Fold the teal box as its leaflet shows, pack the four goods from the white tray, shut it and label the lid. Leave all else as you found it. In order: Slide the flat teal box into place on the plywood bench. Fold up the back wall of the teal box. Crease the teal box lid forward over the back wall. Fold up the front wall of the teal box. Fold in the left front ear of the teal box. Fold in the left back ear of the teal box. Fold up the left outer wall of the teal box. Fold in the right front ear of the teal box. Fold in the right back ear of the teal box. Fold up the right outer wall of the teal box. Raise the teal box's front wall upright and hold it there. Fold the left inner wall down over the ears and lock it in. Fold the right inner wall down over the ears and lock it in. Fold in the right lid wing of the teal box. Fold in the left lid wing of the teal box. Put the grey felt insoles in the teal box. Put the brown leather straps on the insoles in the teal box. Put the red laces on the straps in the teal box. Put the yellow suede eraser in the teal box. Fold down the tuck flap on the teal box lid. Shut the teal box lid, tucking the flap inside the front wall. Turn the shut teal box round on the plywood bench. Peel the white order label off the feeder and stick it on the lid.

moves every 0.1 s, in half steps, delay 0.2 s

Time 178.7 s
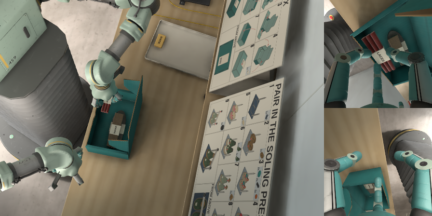C570 R436869320501600501442500581074t500455647i539523647m461523646e376782293 L463871381500600501598500479033t500527646i519488645m480487645e493796439

L513592451
L508598480
L503586497
L501566503
L499542502
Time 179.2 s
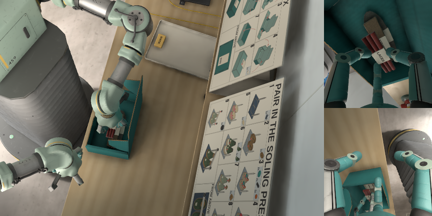C570 R436869320501600501442500581074t500455647i539523647m461523646e376782293 L466884366500600501598500481033t500527646i519488645m480487645e490807429

Lt500488496i492506497
hold
L499500504
hold
hold
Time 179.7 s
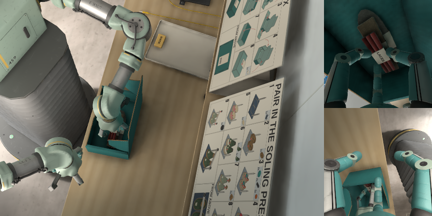C570 R436869320501600501442500581074t500455647i539523647m461523646e376782293 L466891366500600500598500481033t500527646i519487645m480487645e489811428

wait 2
L500496504
L502498505
hold
L500498504
hold
